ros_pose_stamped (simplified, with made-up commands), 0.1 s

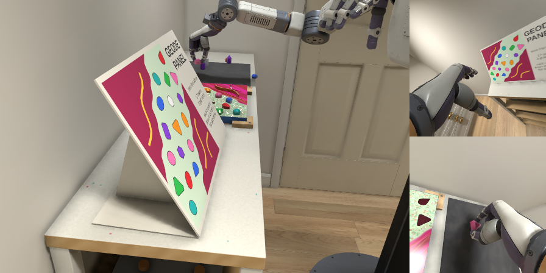R 365 -733 936, 1 -3 -100, 56 -83 4, 11, tips 15 28 124, 16 64 126, 6 44 63, -10 42 56, -22 42 51. L 381 22 1162, 34 0 -94, -94 -2 -34, 96, tips 15 12 123, 21 -106 124, 4 -106 125, -13 -107 122, -28 -104 102. Base. Camera 832 470 1257, -34 -82 -45, -93 37 2
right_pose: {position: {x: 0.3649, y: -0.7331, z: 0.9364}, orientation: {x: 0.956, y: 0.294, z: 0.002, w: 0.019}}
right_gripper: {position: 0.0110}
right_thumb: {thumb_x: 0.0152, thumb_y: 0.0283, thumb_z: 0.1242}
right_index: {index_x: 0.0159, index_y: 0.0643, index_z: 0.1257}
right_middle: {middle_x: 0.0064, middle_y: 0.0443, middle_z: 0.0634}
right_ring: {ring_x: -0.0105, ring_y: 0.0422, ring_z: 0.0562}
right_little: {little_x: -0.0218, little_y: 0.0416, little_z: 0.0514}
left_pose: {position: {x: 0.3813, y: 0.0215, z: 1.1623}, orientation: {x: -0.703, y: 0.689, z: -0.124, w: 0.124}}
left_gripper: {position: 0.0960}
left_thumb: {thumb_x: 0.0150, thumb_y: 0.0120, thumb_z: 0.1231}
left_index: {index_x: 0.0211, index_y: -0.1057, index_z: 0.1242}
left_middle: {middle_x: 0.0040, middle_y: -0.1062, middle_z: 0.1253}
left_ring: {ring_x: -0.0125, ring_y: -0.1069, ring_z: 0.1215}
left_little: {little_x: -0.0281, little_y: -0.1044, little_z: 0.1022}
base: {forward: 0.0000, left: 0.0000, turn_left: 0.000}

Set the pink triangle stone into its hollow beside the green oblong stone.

right_pose: {position: {x: 0.4104, y: -0.6786, z: 0.9354}, orientation: {x: 0.953, y: 0.303, z: 0.006, w: 0.014}}
right_gripper: {position: 0.0000}
right_thumb: {thumb_x: 0.0162, thumb_y: 0.0402, thumb_z: 0.1211}
right_index: {index_x: 0.0173, index_y: 0.0526, index_z: 0.1224}
right_middle: {middle_x: 0.0064, middle_y: 0.0444, middle_z: 0.0634}
right_ring: {ring_x: -0.0098, ring_y: 0.0416, ring_z: 0.0563}
right_little: {little_x: -0.0214, little_y: 0.0417, little_z: 0.0513}
left_pose: {position: {x: 0.3814, y: 0.0217, z: 1.1621}, orientation: {x: -0.703, y: 0.689, z: -0.124, w: 0.124}}
base: {forward: 0.0000, left: 0.0000, turn_left: -0.001}
